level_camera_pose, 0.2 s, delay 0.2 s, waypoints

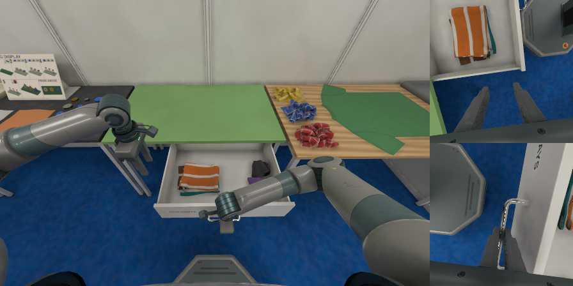R 42 770 218, 0 99 11, -2 -11 99, 10. L -263 514 344, 0 100 1, 1 1 -100, 51. Base. Head 0 48. Camera 1467, 0 74 67, 100 0 0
R511693305500599511498489599010 L434628336500600501501501400051 B500500500 E500500

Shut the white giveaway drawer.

R510693317500599512499488599007 L434629336500600501501501400051 B501500500 E501500
